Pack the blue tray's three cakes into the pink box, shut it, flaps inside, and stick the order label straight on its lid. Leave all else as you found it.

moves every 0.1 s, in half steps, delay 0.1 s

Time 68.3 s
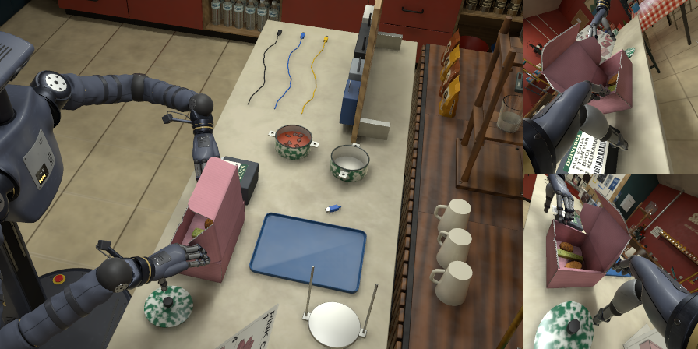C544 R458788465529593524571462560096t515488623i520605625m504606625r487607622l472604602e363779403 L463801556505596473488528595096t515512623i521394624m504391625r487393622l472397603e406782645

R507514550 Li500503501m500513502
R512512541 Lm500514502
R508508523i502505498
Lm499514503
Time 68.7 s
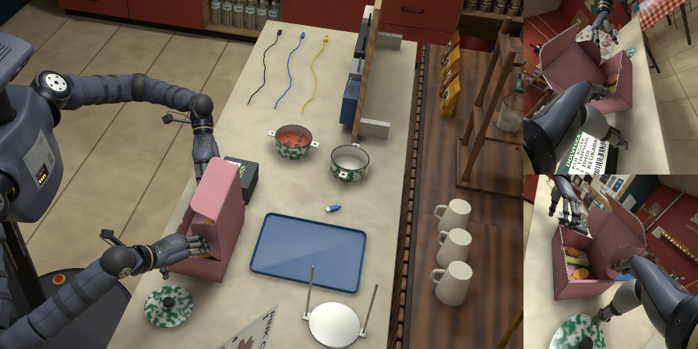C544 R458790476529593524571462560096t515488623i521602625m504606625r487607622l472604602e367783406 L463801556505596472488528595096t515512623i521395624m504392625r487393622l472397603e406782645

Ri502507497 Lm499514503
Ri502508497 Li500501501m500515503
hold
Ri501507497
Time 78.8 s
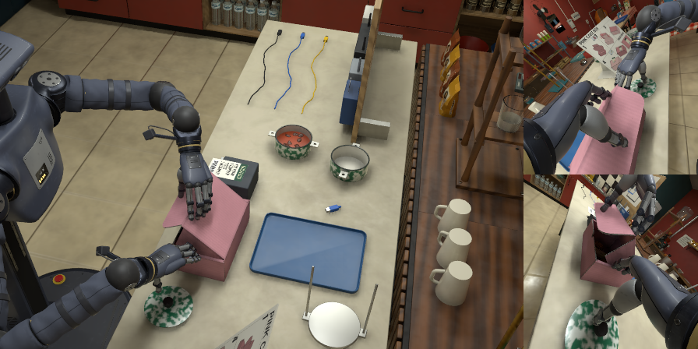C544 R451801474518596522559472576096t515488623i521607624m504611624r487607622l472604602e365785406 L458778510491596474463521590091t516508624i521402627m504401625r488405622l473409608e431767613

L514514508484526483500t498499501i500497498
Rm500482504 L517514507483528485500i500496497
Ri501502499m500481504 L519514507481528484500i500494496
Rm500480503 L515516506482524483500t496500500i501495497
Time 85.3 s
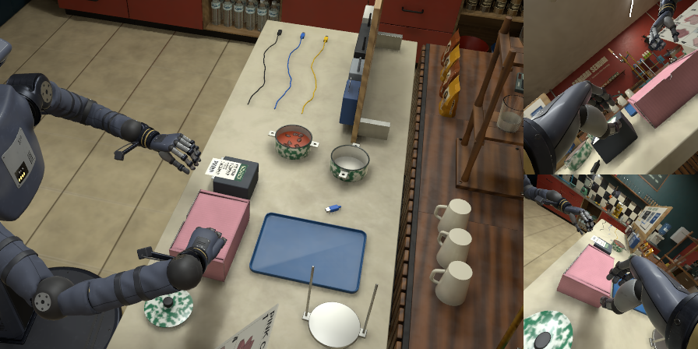C544 R469781473498593536530466589036t515521624i521572625m504572625r488573622l472575609e393772432 L454794564575557465454582533033t515477625i521429626m504428625r488428622l473426609e357809646

L520522562479468486500
L512516539488478492500
hold
hold
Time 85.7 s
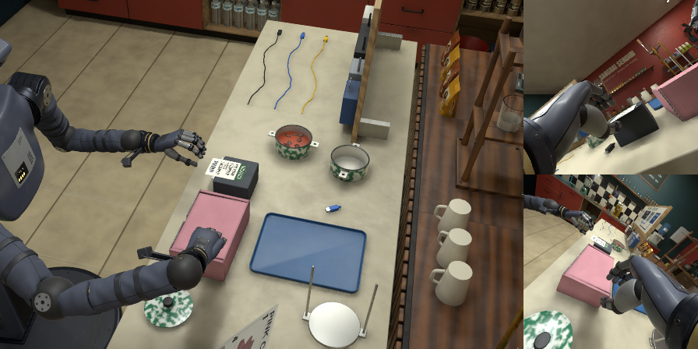C544 R469781473498593536530467589036t515521624i521572625m504572625r488573622l472575609e393772432 L458797576585546474456589513033t515477625i521429626m504428625r488428622l473426609e340824628

hold
L519508493500498500500t500497500i500503500m500502501r500503500l500502500
L535516487t500494500i500506500m500504501r500506500l500505500
L540516484500498500500m500505500r500506500
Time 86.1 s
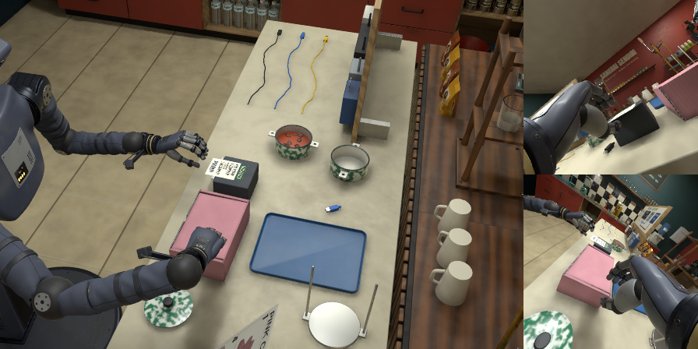C544 R469781473498593535530467589036t515521624i521572625m504572625r488573622l472575609e393772432 L460798575585546475456589513031t515476625i521431626m504429626r488429622l473427609e341825625

L537514487t500495500i500506500m500506500r500506500l500505500
L534512491t500495500i500506500m500506500r500506500l500505500
L529508493t500496500i500506500m500506500r500506500l500505500
L516504496t500495500i500506500m500506500r500506499l500505500
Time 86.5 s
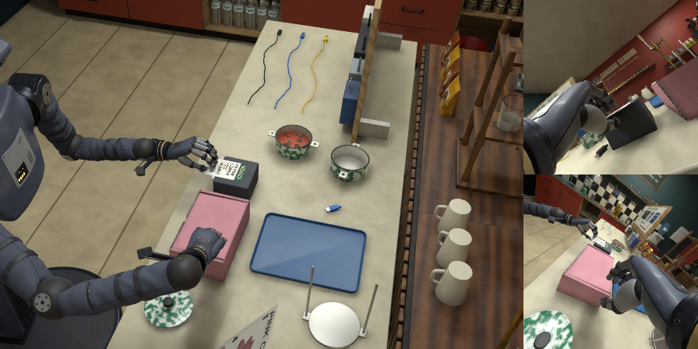C544 R469781473498593536530467589036t515521624i521572625m504572625r488573622l472575609e393772432 L468801572586546476456589513016t515469625i521439626m504437626r488438622l472434609e348827620

Lt500495500i500506500m500506500r500506499l500505500
Lt500495500i500506500m500506500r500506500l500505500
Lt500495499i500501499m500506499l500506500
Lt500495500m500502499r500505500l500506500
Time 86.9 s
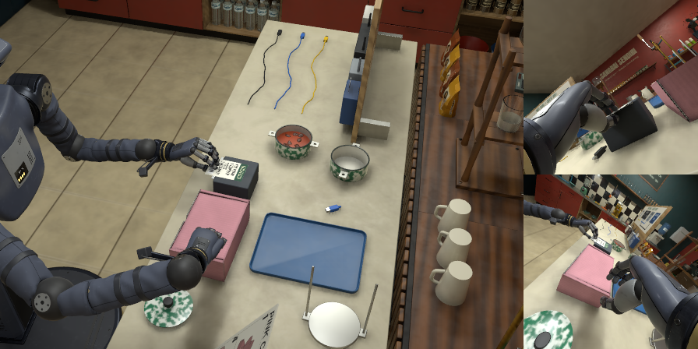C544 R469781473498593536530467589036t515521624i521572625m504572625r488573622l472575609e393772432 L470801572586545476456589512005t515463625i521444627m504443626r488445622l472440609e350827619

Lt500495500l500506500
L500502500t500498500r500500499
Lt500496498i500503499m501504499r500502499l500503500
Lt501493497i499505499
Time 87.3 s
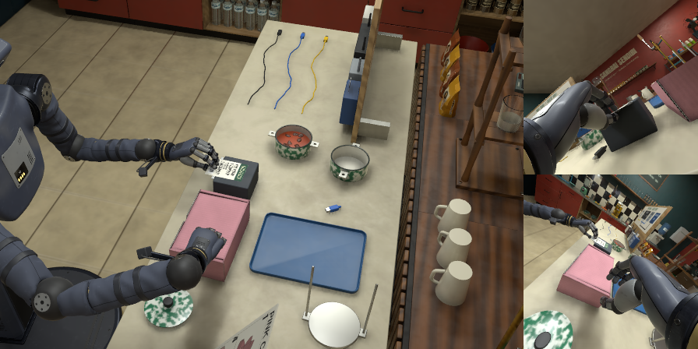C544 R469781473498593536530467589036t515521624i521572625m504572625r488573622l472575609e393772432 L469801572586545476456589513002t515460625i521443625m503443626r487446622l472447609e349827620

Lm501505498
hold
Lr501503499
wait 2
L500488500
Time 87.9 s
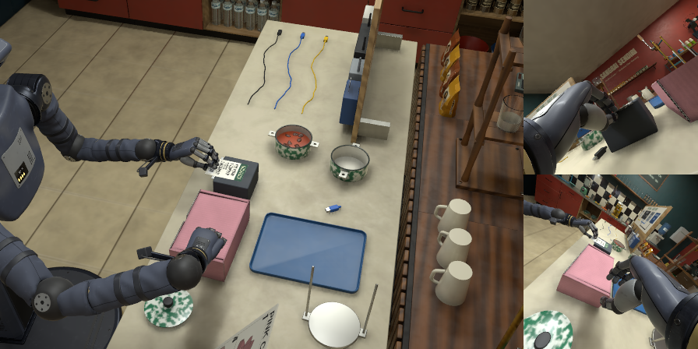C544 R469781473498593536530467589036t515521624i521572625m504572625r488573622l472575609e393772432 L470801572586545476457589513000t515459624i520445625m504444626r488446622l472448610e350827619

L500474500
L500464500t500494498i500503499r500502499
L498460499l500501500
L498456499i500503499m499502500
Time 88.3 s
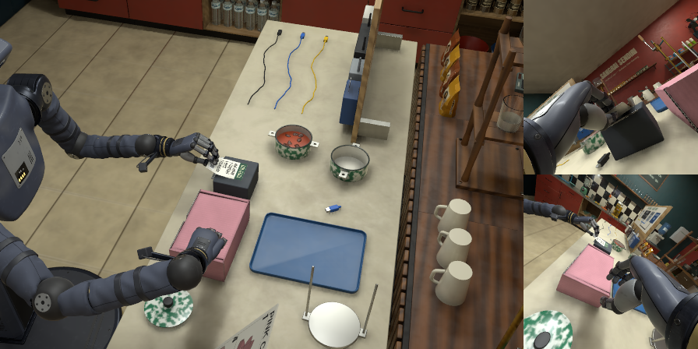C544 R469781473498593536530467589036t515521624i521572625m504572625r488573622l472575609e393772432 L470797572586546476456589513000t516458623i520446625m505446625r488449621l472448610e352826622

L500452500
L500444500
L501438498
L498444485
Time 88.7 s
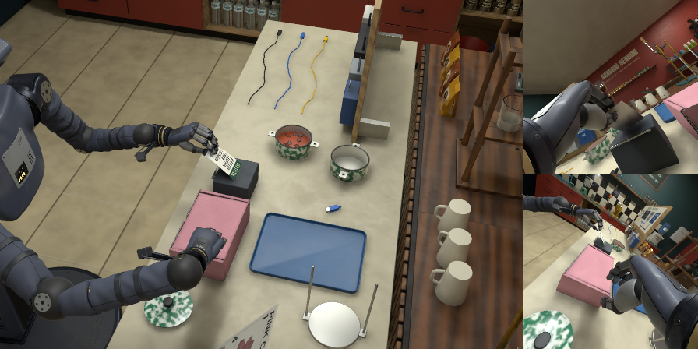C544 R469781473498593536530467589036t515521624i521572625m504572625r488573622l472575609e393772432 L470784572586546476456589512000t515458623i520446625m503447625r488449621l472449609e358823625

L496456463499500498500
L495472428499502496500
L494488396499502496500
L493496382499502496500
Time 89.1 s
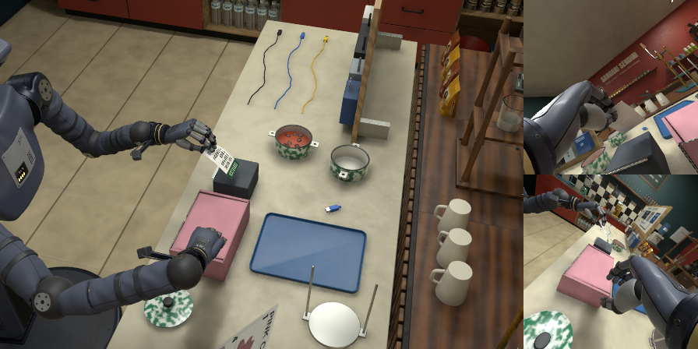C544 R469781473498593535530467589036t515521624i521572625m504572625r488573622l472575609e393772432 L469776560586544475458590512000t515458623i520446625m503447625r488449621l472449609e366823620

L493498378499502496500e519512408
L493500378497502495500e530498438
L491504381497502495500i500504498e538490452
L491506383499504496500e544484460
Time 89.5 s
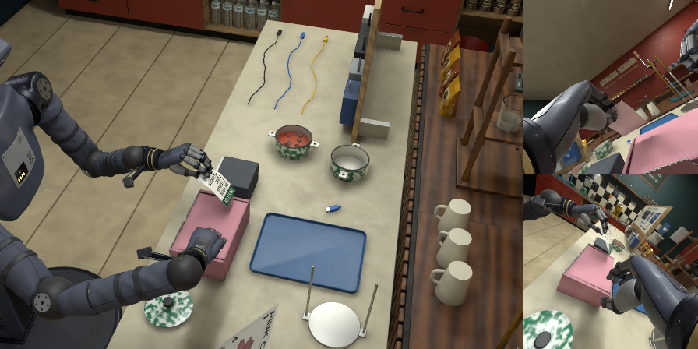C544 R469781473498593536530467589036t515521624i521572625m504572625r488573622l472575609e393772432 L468776536587541474461591512000t515458623i520446625m503447625r488449621l472449609e371826599

L491506390499504496500e549478466
L493506413499502496500e540478474
L496506441e528482481
L498504470e515490490
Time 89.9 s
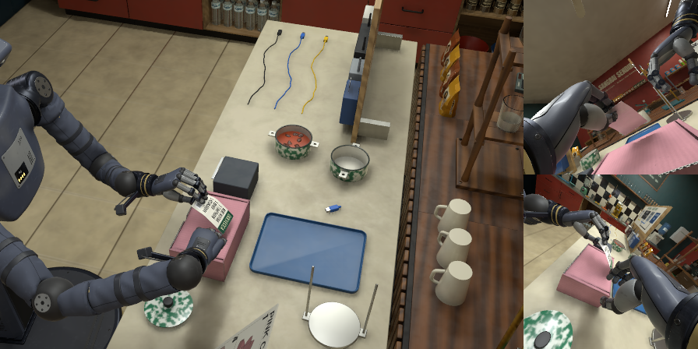C544 R469781473498593536530467589036t515521624i521572625m504572625r488573622l472575609e393772432 L466777513588538472464593512000t515458623i521446625m503447626r488449621l472449609e380822591

hold
L499500502500502500500
hold
R501500502 L500502500500500500500
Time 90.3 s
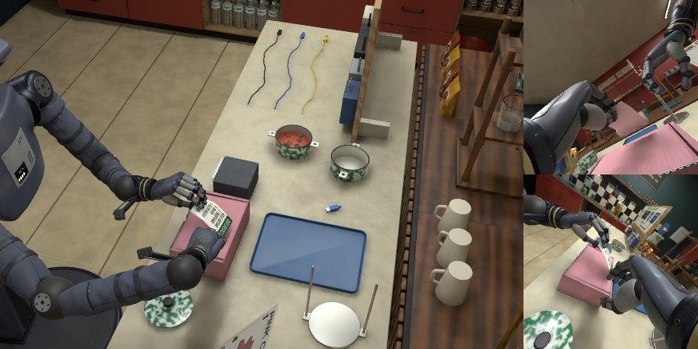C544 R469781473498593536530467589036t515521624i521572625m504572625r488573622l472575609e393772432 L466778509588538472464593512000t515458623i521446625m503447626r488449621l472449609e382820590

R506502516498500501500 L502516501502496499500
R513502537493498502500 L501528502504492499500
R519504557486498504500 L499528502
R525506573482500505500 L499524502502496501500
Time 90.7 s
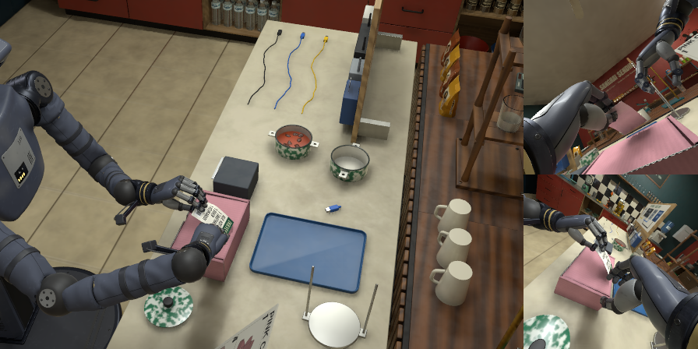C544 R471782478497595532530470591036t515521624i521572625m504572625r488573622l472575609e395771435 L466781509589538475464593512000t515458623i521446625m503447626r488449621l472449609e380821589

R527512580480500505500 L495524503501498502500
R527514576480498505500 L493522504501500504500
R521520558478498506500 L491522504501500504500
R514526539476498506500 L491524504502500507500
